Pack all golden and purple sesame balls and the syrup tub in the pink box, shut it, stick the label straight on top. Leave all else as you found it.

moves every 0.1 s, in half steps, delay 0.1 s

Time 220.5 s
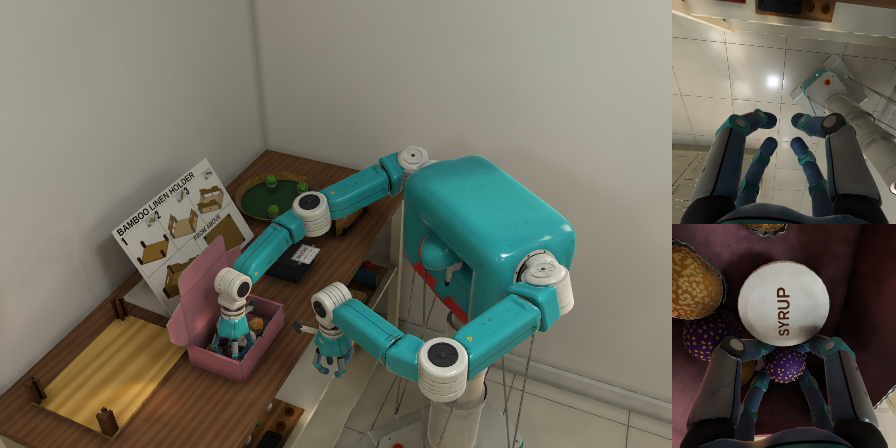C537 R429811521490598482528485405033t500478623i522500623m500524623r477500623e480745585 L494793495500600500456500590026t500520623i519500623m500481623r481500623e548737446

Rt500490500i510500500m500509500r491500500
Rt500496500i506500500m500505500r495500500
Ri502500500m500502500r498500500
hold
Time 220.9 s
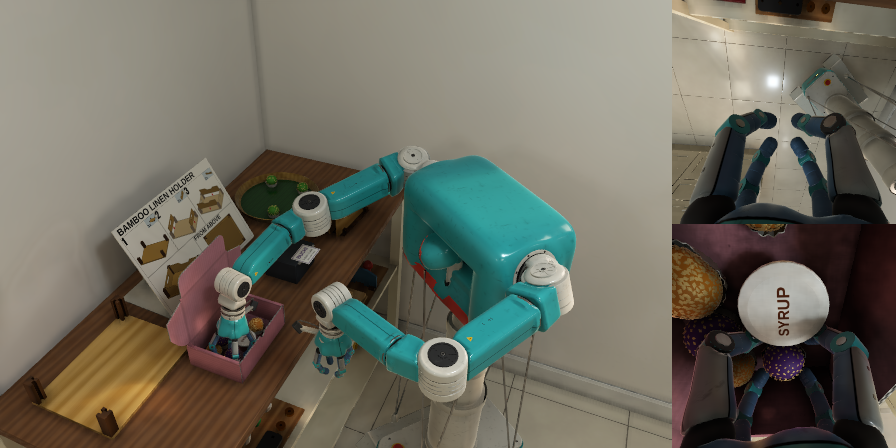C537 R429811521490598482528485405053t500467623i533500623m500533623r467500623e480745585 L494793495500600500456500590026t500520623i519500623m500481623r481500623e548737446

R503492501 L502496495501498502500
R503480503 L504492486503494501500
R504464505 L505484473508488504500
R505450507 L507478459512484504500
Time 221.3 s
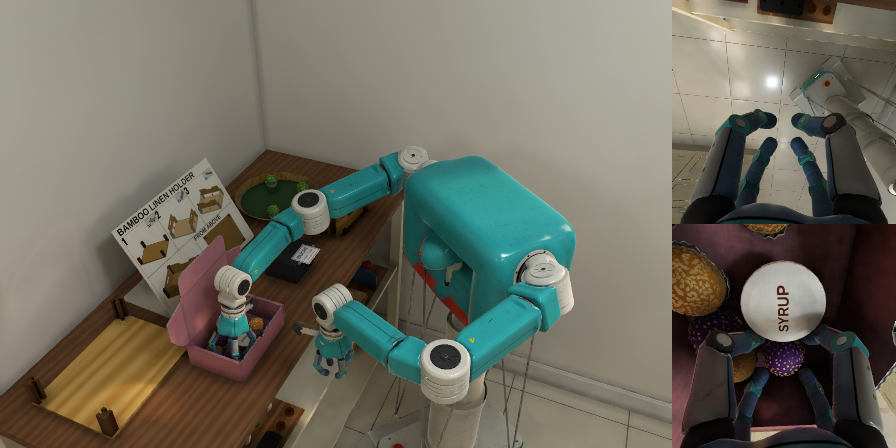C537 R429808521490598482528485405052t500467623i533500623m500533623r467500623e480744586 L494792493499600501453498588026t500520623i519500623m500481623r481500623e549737445

R509434507499502498500 L510474445515478505500
R512420504498504494500 L513468434519474506500
R520412501494508489500 L512464428521472505500
R526410495491512486500 L513464423523470505500
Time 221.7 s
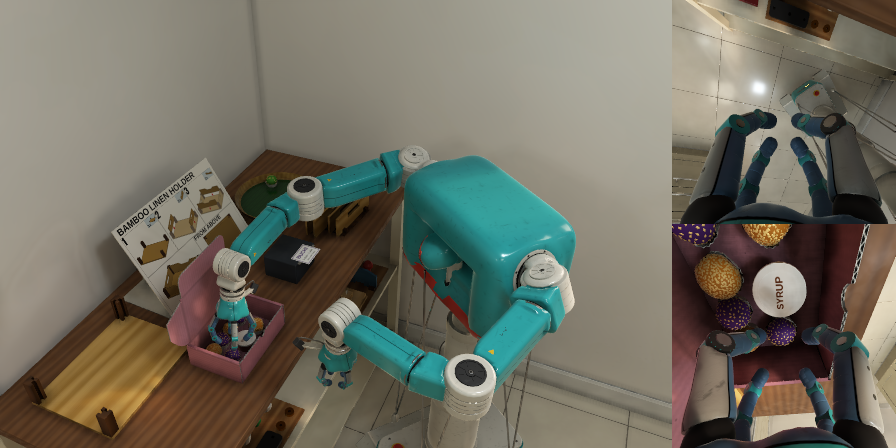C537 R430794522492598481526483405052t500467623i533500623m500533623r467500623e476737591 L496787480494599513439486578026t500520623i519500623m500481623r481500623e558737435

R528412494488514485500 L513464423525470504500
R527412492488514483500 L513464423524470502500
R527412492488514483500 L512464421524470502500
R530412494490514483500 L510464422523470500500
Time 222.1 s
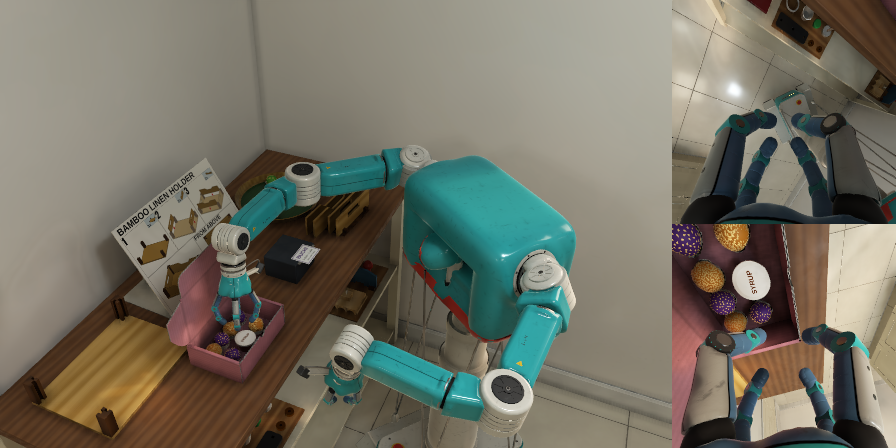C537 R436776520501596473513473405052t500467623i533500623m500533623r467500623e475728596 L498779464487595528424472559026t500520623i519500623m500481623r481500623e572736426

R530414494492514484500 L512466426525472499500
R527420492493514486500 L511468430525474498500
R523430494493514486500 L510472439521478499500
R518444498495510487500 L509476452516484498500
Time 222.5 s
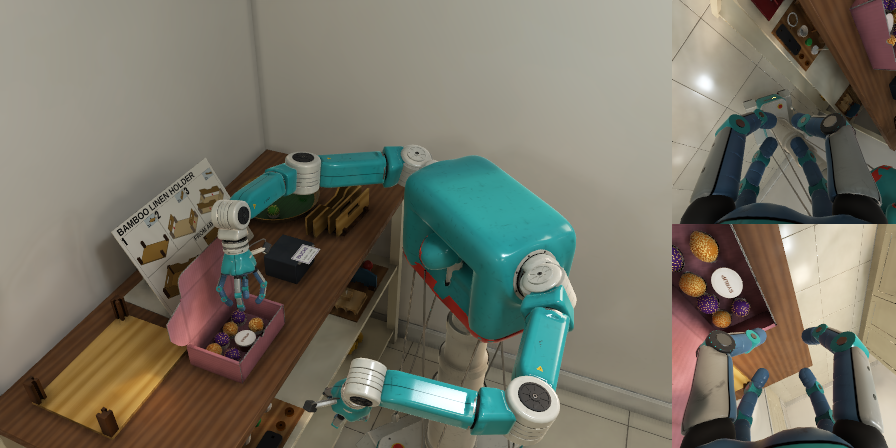C537 R441761519507594467501467406052t500467623i533500623m500533623r467500623e475721598 L500774450481590540415464539026t500520623i519500623m500481623r481500623e581735421

R513462500497506492500 L506484468510490499500
hold
L502496499
L501496502500500500500
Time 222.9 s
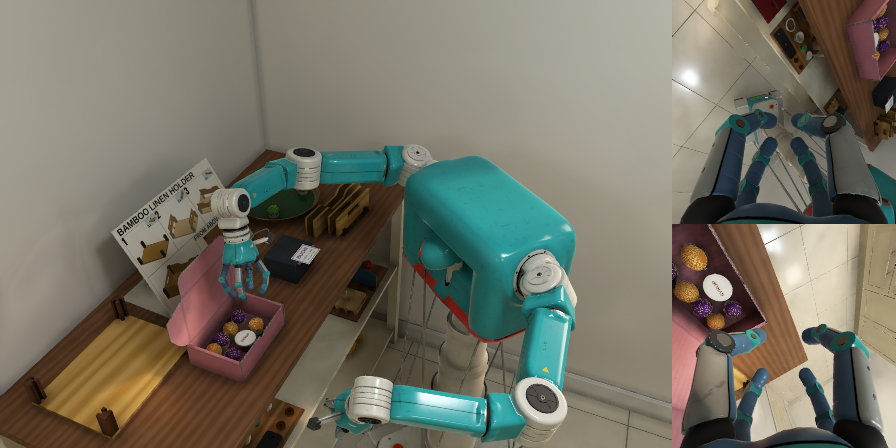C537 R444753518511593464494465407052t500467623i533500623m500533623r467500623e475718598 L501771443478586546412462529026t500520623i519500623m500481623r481500623e584735420

hold
hold
R502492499e500494500 L503492501e500492500
R503480501e501480502 L503480501e501484502
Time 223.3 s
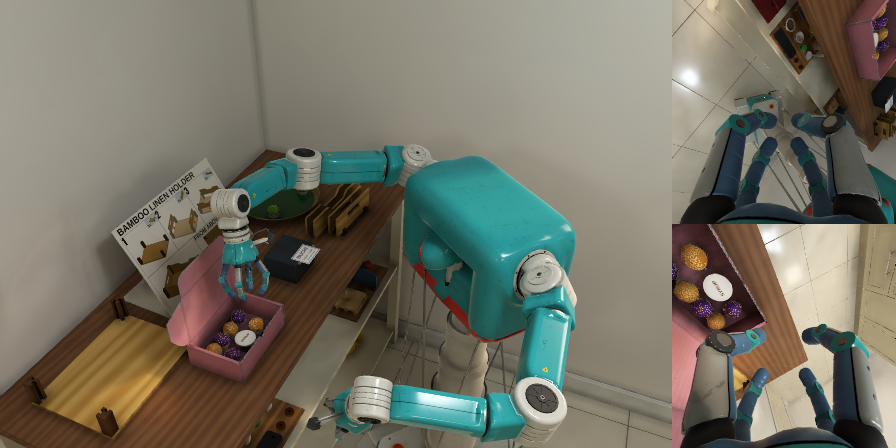C537 R444753518511593464494465407052t500467623i533500623m500533623r467500623e475718598 L501770443478586546412462528026t500520623i519500623m500481623r481500623e584735420

R503462501e503462501 L503464501e498472501
R503452501e504452499 L503454503e499464503
R502442499e506444498 L501442502e499456503
R503444501e504446499 L500444500e499454503
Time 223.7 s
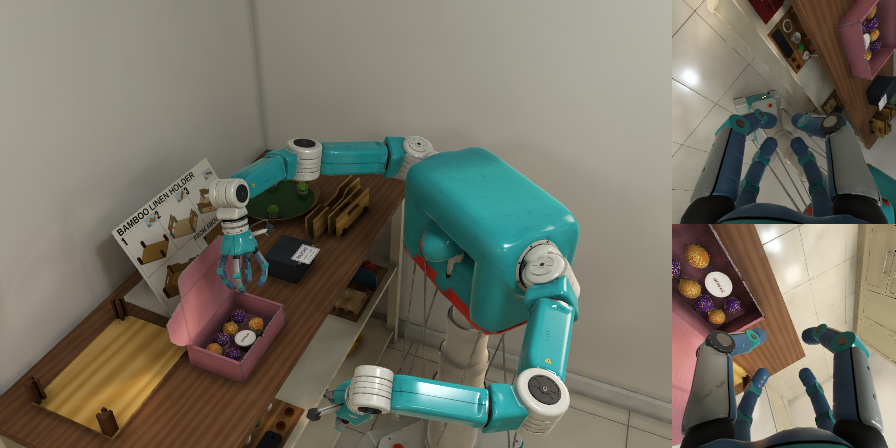C537 R444746518511593464494465407052t500467623i533500623m500533623r467500623e475710598 L501764443478586546412462528026t500520623i519500623m500481623r481500623e584729421

R503448501e504450499 L502448499e499456503
R501454502e502452499 L503454501e501460502
R500460500e501454502 L503460501e501462502
R503472501e499464503 L503472501e501470502
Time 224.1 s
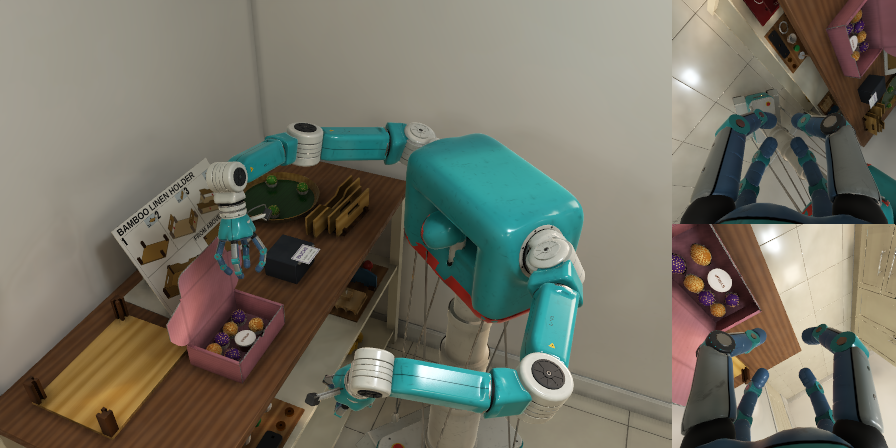C537 R444734518511593464494465407052t500467623i533500623m500533623r467500623e476699597 L501752443478586546412462528026t500520623i519500623m500481623r481500623e584720421

Re499484503 Le500488500
hold
hold
L500492500
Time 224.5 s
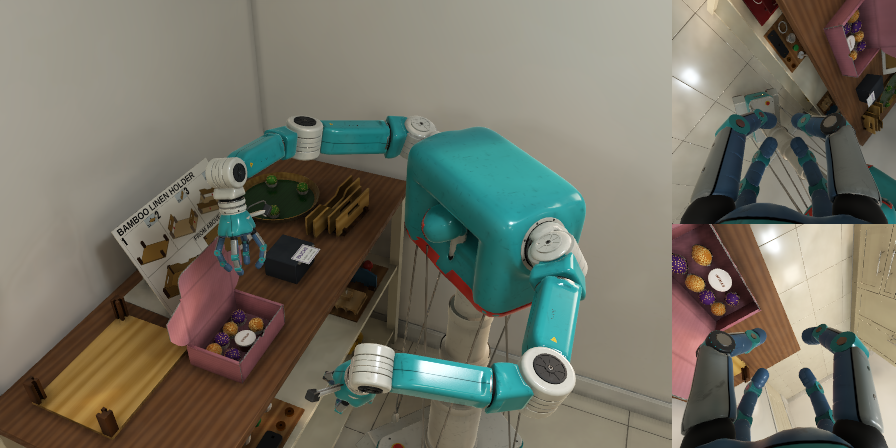C537 R444732518511593465494465407052t500467623i533500623m500533623r467500623e476695598 L501750443478586546412463528026t500520623i519500623m500481623r481500623e584716421

hold
B499500501
B497500509
B493500523
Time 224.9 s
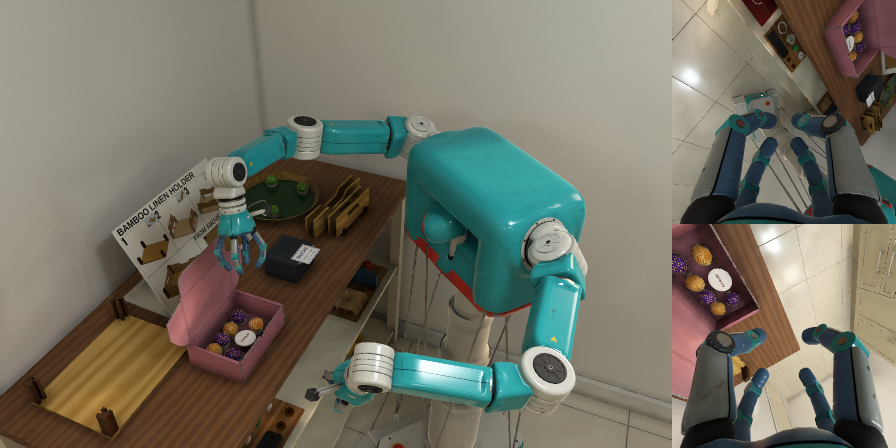C537 R444732518511593464494465407052t500467623i533500623m500533623r467500623e476694598 L501750443478586546412462528026t500520623i519500623m500481623r481500623e584716421

R506496498 L506496500 B488500539
B483501551
R506494500 B480502562
L502496501 B478504573
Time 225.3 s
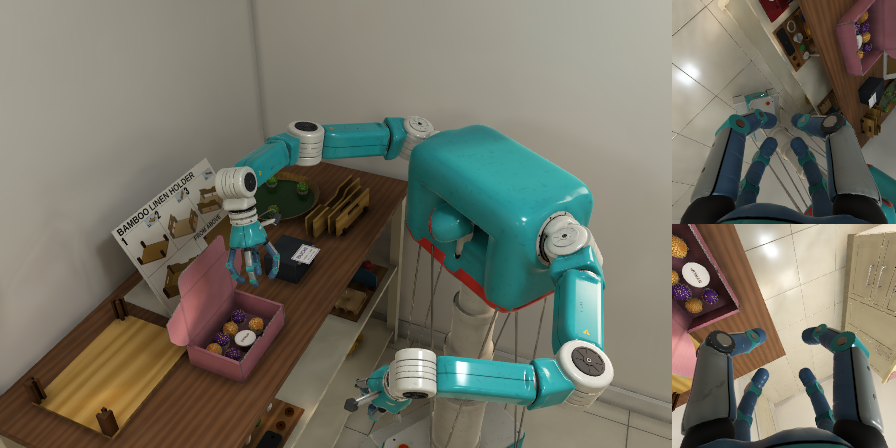C537 R455732506515593466504465406052t500467623i533500623m500533623r467500623e477694591 L519750438473586543409462519026t500520623i519500623m500481623r481500623e600716425

R500498498 L502498500 B476505582
L502498500 B476506590
R504496499 L504496499500498500500 B477508595
B478510591
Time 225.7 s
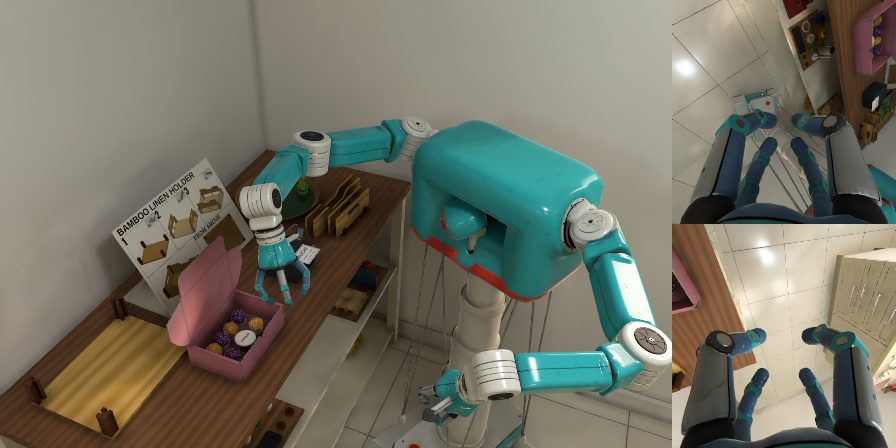C537 R471732493520593468518465408052t500467623i533500623m500533623r467500623e481694578 L545750435467586539407462505026t500520623i519500623m500481623r481500623e630716435

B480512584
B483515573
L500498500 B486517556
B491519538
